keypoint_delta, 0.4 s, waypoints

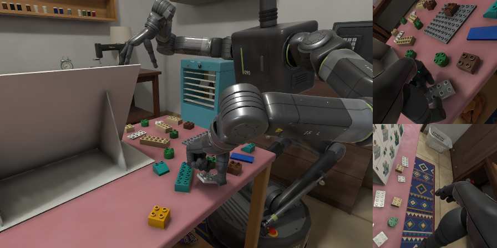R -174 85 832, 0 100 0, -91 0 -42, 96, tips 15 -12 123, 21 106 124, 4 106 125, -13 107 122, -28 104 102. L 60 300 422, 0 100 0, 42 -1 -91, 15, tips 17 -26 107, 17 -68 108, 6 -44 74, -10 -40 65, -21 -39 59. Base. Camera 317, 0 36 93, 100 0 0

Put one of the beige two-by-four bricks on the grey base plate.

R500500500500500500500500500 L499489500499500504503500496t501500499i500500500m500500500r500500501l500500500
